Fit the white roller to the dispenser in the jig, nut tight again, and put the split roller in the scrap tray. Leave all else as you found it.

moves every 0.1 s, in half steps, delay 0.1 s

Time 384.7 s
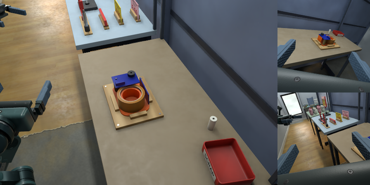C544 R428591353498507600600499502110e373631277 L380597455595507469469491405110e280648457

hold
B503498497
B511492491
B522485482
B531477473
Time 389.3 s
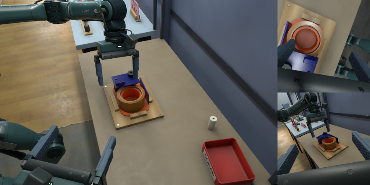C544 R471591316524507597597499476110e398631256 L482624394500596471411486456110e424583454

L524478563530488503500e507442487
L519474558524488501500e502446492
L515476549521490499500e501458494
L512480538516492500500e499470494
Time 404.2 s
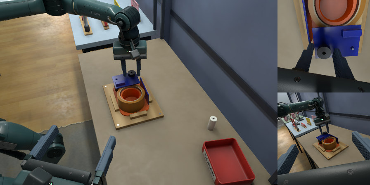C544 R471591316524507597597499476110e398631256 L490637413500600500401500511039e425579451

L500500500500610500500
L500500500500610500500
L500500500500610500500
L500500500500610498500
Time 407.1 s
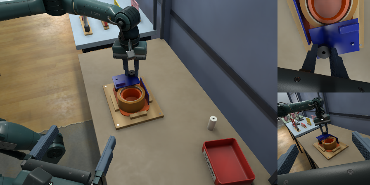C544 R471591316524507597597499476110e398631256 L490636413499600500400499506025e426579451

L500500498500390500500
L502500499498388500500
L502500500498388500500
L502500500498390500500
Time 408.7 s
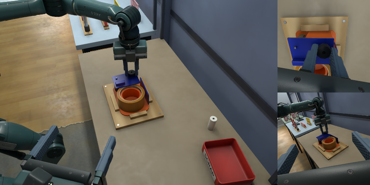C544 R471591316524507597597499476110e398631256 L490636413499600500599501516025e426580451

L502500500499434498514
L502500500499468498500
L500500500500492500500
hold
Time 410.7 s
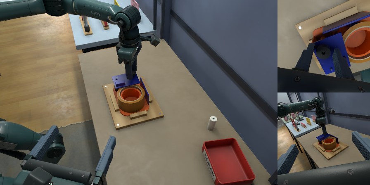C544 R471591316524507597597499476110e398631256 L490636413500600500459500409039e425579451

L500500500500612500500
L500500500500610500500
L500500500500610498500
L500500500500610498500
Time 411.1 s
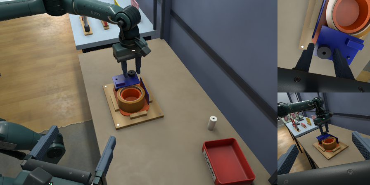C544 R471591316524507597597499476110e398631256 L490636413499600499405499470039e426579451

L500500500500610500500
L500500500500610500500
L500500500500612500500
L500498500500610498500
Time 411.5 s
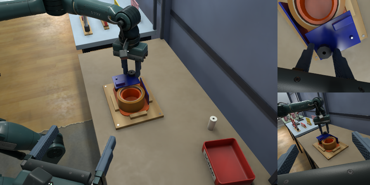C544 R471591316524507597597499476110e398631256 L490636413500600499414500551039e425579451

L500500500500610498500
L500500500500610500500
L500500500500604500500
L500500500500594498500
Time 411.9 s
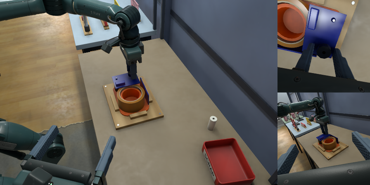C544 R471591316524507597597499476110e398631256 L490636413499600499490501599039e425579451

L500500500500566498500
L500500500502530500500
hold
L500500500500500500500
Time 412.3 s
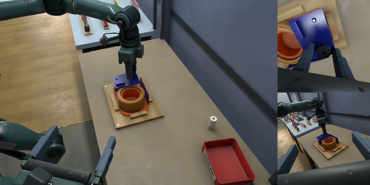C544 R471591316524507597597499476110e398631256 L490636413500600500529500596039e425579451

hold
L500500500500500500461
hold
hold
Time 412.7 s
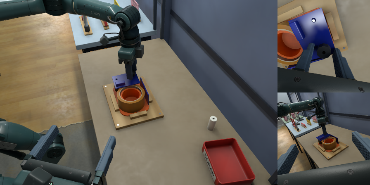C544 R471591316524507597597499476110e398631256 L490636413500600500529500596039e425579451

hold
hold
hold
L500500500500480500500
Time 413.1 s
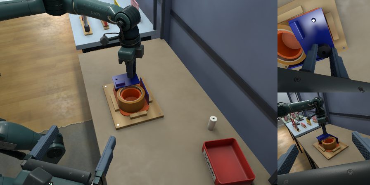C544 R471591316524507597597499476110e398631256 L490636413500600500529500596025e426579451

L500500500500448500500
L500500500500420500500
L500500500500400502500
L500500500498392501500
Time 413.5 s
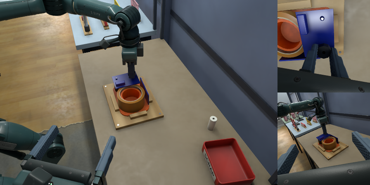C544 R471591316524507597597499476110e398631256 L490636413500600500485500599025e426579451

L500500500500390500500
L500500500500390500500
L500500500498390500500
L500500500498388501500
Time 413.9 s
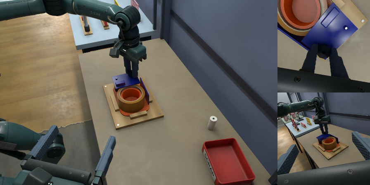C544 R471591316524507597597499476110e398631256 L490636413500600500423500564025e426579451

L500500500498390501500
L500500498498390500500
L500500498498388500500
L502500499498388500500
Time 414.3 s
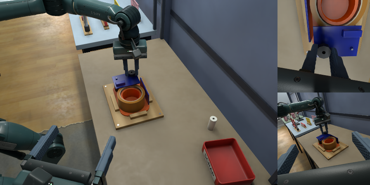C544 R471591316524507597597499476110e398631256 L490636413499600500401500485025e426579451

L502500500498390500500
L502500500498390500500
L502500500498390500500
L502500500498390500500
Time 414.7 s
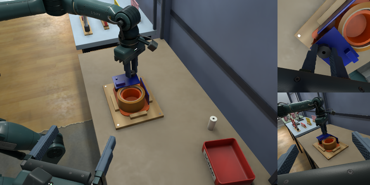C544 R471591316524507597597499476110e398631256 L490636413499600500454500411025e426579451

L502500500500390500500
L502500500500388500500
L502500500500388498500
L502500500499390498500
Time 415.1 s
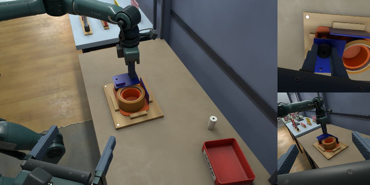C544 R471591316524507597597499476110e398631256 L490636413499600500536501407025e426579451

L502500500498390500500
L502498500498390500500
L502498500500390500500
L502498500500388500500
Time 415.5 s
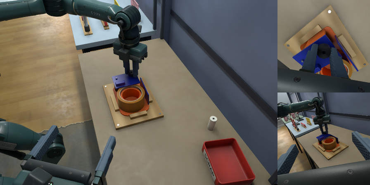C544 R471591316524507597597499476110e398631256 L490636413499600500589501454025e426580451

L502498500500388500500
L501500502500396500500
L501498502500408500500
L502498500500434500514
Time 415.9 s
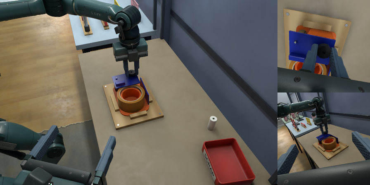C544 R471591316524507597597499476110e398631256 L490636413499600500594501534025e426580451

L500498500500468498500
hold
hold
L500502500500520500500
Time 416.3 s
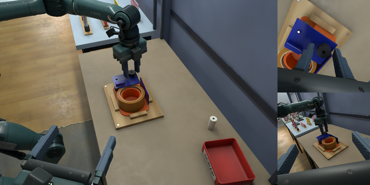C544 R471591316524507597597499476110e398631256 L490636413500600500579500561039e426580451

L500502500500552500500
L500500502500582500500
L500500502500600500500
L500500500500608500500
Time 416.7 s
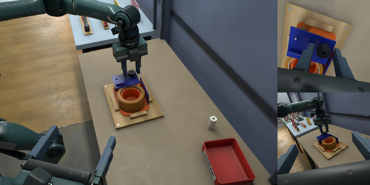C544 R471591316524507597597499476110e398631256 L490636413500600500596500529039e425580451

L500500500500610500500
L500500500500610500500
L500500500500610498500
L500500498500610498500
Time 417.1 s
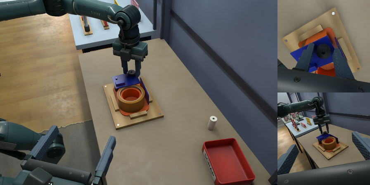C544 R471591316524507597597499476110e398631256 L490636413499600500586500449039e426580451

L500500500500610500500
L500500500500610500500
L500500500500610498500
L500500500500610498500
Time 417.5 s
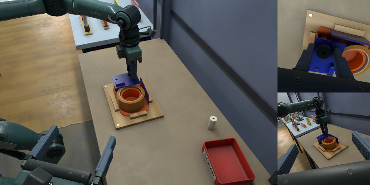C544 R471591316524507597597499476110e398631256 L490636413499600500520500402039e426579451

L500500500500610500500
L500500500500610500500
L500500500500610500500
L500500500500610498500
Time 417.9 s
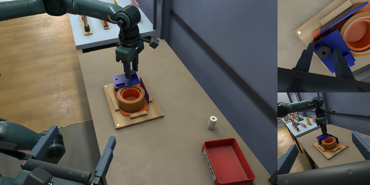C544 R471591316524507597597499476110e398631256 L490636413499600499441499419039e426579451

L500500500500610498500
L500500500500610500500
L500500500500610500500
L500500500500610498500
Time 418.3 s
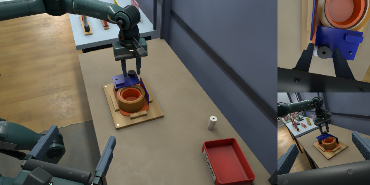C544 R471591316524507597597499476110e398631256 L490636413499600499400499500039e426579451

L500500500500612498500
L500500500500612500500
L500500500500610500500
L500500500500610500500
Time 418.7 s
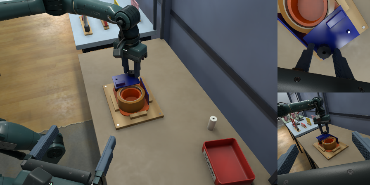C544 R471591316524507597597499476110e398631256 L490636413500600499427500568039e425579451

L500500500500610498500
L500500500500604498500
L500500502502592500500
L500500500502566500500
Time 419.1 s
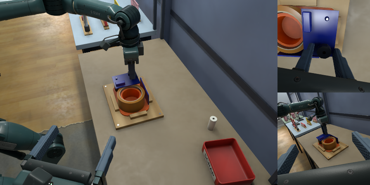C544 R471591316524507597597499476110e398631256 L490636413500600499499501600039e425579452

L500500498500532500500
hold
hold
L500500500500498500461
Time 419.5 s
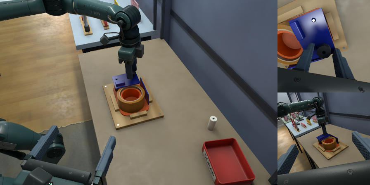C544 R471591316524507597597499476110e398631256 L490636413499600500529501596039e426579451

hold
hold
hold
L500500500500494500500
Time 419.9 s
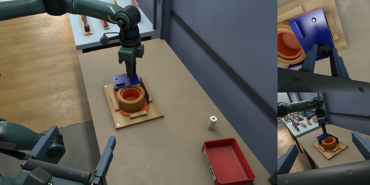C544 R471591316524507597597499476110e398631256 L490636413499600500529501596026e426579451

L500500500500468500500
L500500500500436500500
L500500500500412500500
L500500500500400500500
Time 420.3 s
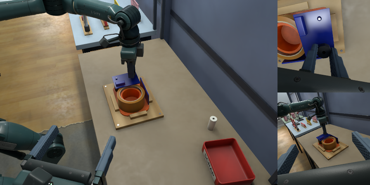C544 R471591316524507597597499476110e398631256 L490636413500600500496500600025e426579451

L500500500500396500500
L500500500500394500500
L500500500498394501500
L500500500498394501500
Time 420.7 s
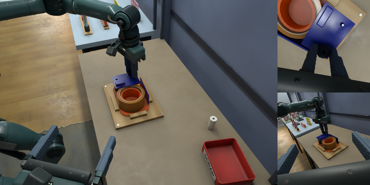C544 R471591316524507597597499476110e398631256 L490636413500600500433500574025e426579451

L500500500500394500500
L500500500500394500500
L500500500500394500500
L502500499500394500500
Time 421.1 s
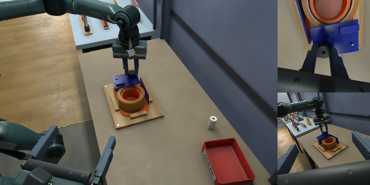C544 R471591316524507597597499476110e398631256 L490636413500600500400500503025e425579451

L502500499498396500500
L502500500498394500500
L502500500500394500500
L502500500500394500500
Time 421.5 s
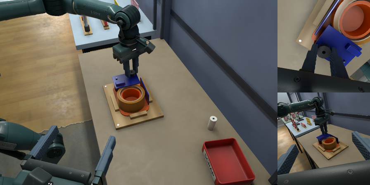C544 R471591316524507597597499476110e398631256 L490636413499600500428499431025e425579451

L502500500500394500500
L502500500500394500500
L502500500498394500500
L502500500498394500500
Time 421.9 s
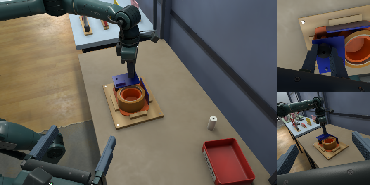C544 R471591316524507597597499476110e398631256 L490636413499600500500500400025e426579451

L502500500500394500500
L502500500500394500500
L502500500500394500500
L502500500498394500500
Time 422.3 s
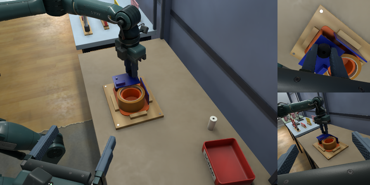C544 R471591316524507597597499476110e398631256 L490636413499600500572501431025e426579451

L502500500499396498500
L502500500500396500500
L502500500500404500500
L502498500500420500500
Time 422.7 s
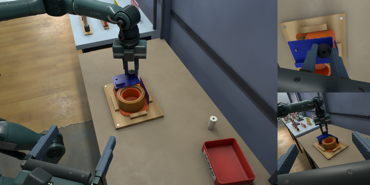C544 R471591316524507597597499476110e398631256 L490636413499600500600501503025e426580451

L500494502500454500500
L500492500
L500494500
L500498500500500500500
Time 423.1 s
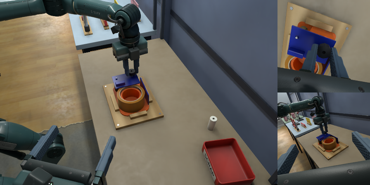C544 R471591316524507597597499476110e398631256 L490635413499600500592501540025e426579451

hold
L500500500
L500496500
L499478504500502500500
L496462509500506500500
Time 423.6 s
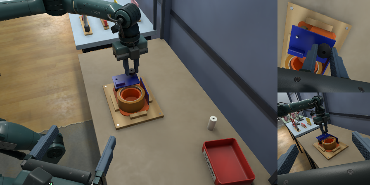C544 R471591316524507597597499476110e398631256 L490634413499600500592501540025e426579451

L492470525500518500500
L489488539500530500500
L485498548500536500500
L484498550500538500500
